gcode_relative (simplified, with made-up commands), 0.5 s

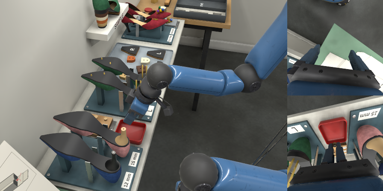R 629 -187 67, 39 -16 -91, 38 93 0, 13. L 529 184 58, 0 0 -100, 0 100 0, 94. Camera 690 477 761, -12 -74 -66, -99 15 1

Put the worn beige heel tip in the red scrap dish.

T1 G91 G1 X-0.3 Y-0.3 Z-11.1 A0.0 B0.0 C0.0 S0.4
T2 G91 G1 X0.1 Y0.0 Z-6.1
